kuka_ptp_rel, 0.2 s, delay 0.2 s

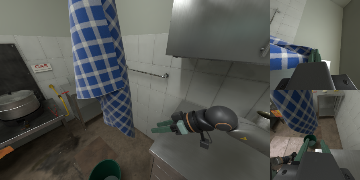R joints 51 64 -37 137 -100 66 -155, 403 -131 1087, 46 58 -67, 69 -71 -14, 40. L joints 151 20 -76 68 66 -66 161, 446 70 1707, 95 -23 18, -6 44 90, 2. Torso joints 380. Head -5 28. Camera 131 -8 1429, 88 -8 -47, -9 -100 0

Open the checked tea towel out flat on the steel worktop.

L: GRIP(0.4)
